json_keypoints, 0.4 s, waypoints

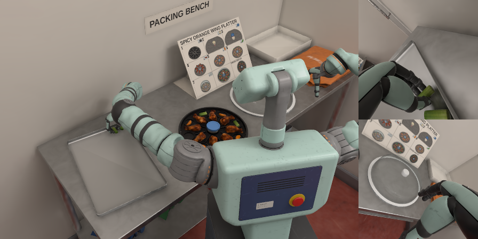R 423 -331 241, 0 0 -100, 100 0 0, 81, tips 13 -10 103, 18 89 104, 3 90 105. L 567 475 18, -2 4 -100, 44 -90 -4, 12, tips 13 -27 105, 18 -51 106, 3 -51 106. Base. Camera -550 359 1024, 74 -12 -66, -17 -99 -1
{"right": {"points": [423.7, -331.4, 360.7, 373.1, -331.3, 240.9, 473.7, -331.4, 240.6], "thumb": [12.6, -10.4, 103.3], "index": [17.8, 89.0, 104.3], "middle": [3.4, 89.6, 105.3]}, "left": {"points": [568.9, 470.5, 137.8, 574.0, 460.6, 17.3, 560.1, 488.9, 18.5], "thumb": [13.0, -26.7, 104.8], "index": [18.0, -50.7, 106.0], "middle": [3.2, -50.9, 105.5]}, "base": [0.0, 0.0, 0.000]}

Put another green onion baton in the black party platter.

{"right": {"points": [423.8, -331.5, 360.7, 373.1, -331.3, 240.8, 473.7, -331.4, 240.5]}, "left": {"points": [568.9, 470.5, 137.7, 571.5, 465.7, 17.4, 562.7, 483.7, 18.2], "thumb": [13.9, -37.2, 101.6], "index": [17.0, -44.3, 103.6], "middle": [3.2, -48.5, 104.1]}, "base": [-0.1, 0.0, 0.000]}
